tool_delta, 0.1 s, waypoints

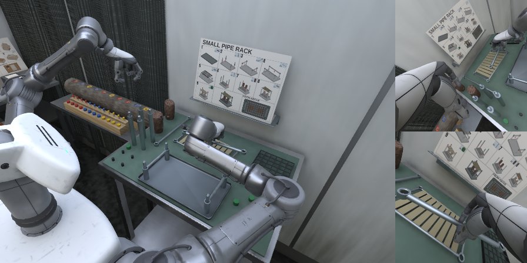R 98 635 772, 11 98 18, 51 -21 83, 2, tips 17 37 122, 20 60 123, 7 49 68, -11 46 60. L -273 410 886, 0 100 0, -87 0 -50, 21, tips 16 -25 122, 17 -77 124, 6 -47 80, -11 -44 72. Base. Camera 745, 3 60 80, 100 -4 0

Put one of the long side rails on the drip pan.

R520394437501500499499t501512496i501490495m500500500r500499501 L500500500500500501499t500500501i500500500m500501500r500500499 B500500500
